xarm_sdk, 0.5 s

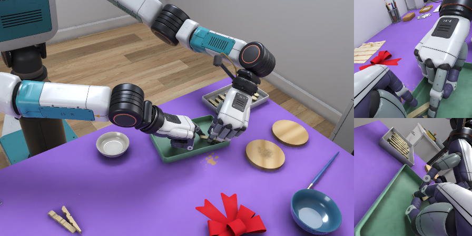R 653 177 758, 14 15 -98, 27 94 19, 0, tips 33 78 94, 29 115 114, 5 29 74, -8 26 69, -19 28 64. L 679 252 789, -24 -24 -94, -68 73 -1, 4, tips 15 -32 122, 15 -65 123, 6 -36 86, -9 -31 76, -18 -32 69. Camera 1066 -221 1357, -56 51 -66, 61 79 9
right.set_servo_cartesian([652.9, 177.3, 758.0, 169.1, 5.2, 162.9])
right.set_gripper_position(0)
right.move_thumb(32.5, 77.7, 94.2)
right.move_index(29.4, 114.7, 113.7)
right.move_middle(5.3, 28.7, 74.2)
right.move_ring(-8.4, 26.1, 69.1)
right.move_little(-19.1, 28.2, 63.9)
left.set_servo_cartesian([679.0, 252.3, 789.1, -179.3, -19.9, -137.0])
left.set_gripper_position(32)
left.move_thumb(14.7, -31.8, 122.0)
left.move_index(15.4, -64.6, 122.5)
left.move_middle(6.3, -36.1, 86.0)
left.move_ring(-8.5, -30.8, 76.4)
left.move_little(-18.3, -31.6, 69.1)

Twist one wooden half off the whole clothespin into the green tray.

right.set_servo_cartesian([652.0, 175.1, 748.1, 171.2, 5.4, 163.0])
right.move_thumb(32.4, 78.1, 94.5)
right.move_index(28.2, 100.6, 118.7)
right.move_middle(5.3, 28.5, 74.5)
right.move_ring(-8.7, 25.6, 68.7)
right.move_little(-18.1, 28.5, 64.6)
left.set_servo_cartesian([681.1, 250.9, 781.4, -182.0, -19.9, -134.1])
left.move_thumb(14.7, -31.4, 122.1)
left.move_index(15.5, -64.1, 122.2)
left.move_middle(6.3, -36.2, 87.2)
left.move_ring(-8.5, -31.5, 78.1)
left.move_little(-18.3, -32.6, 71.1)
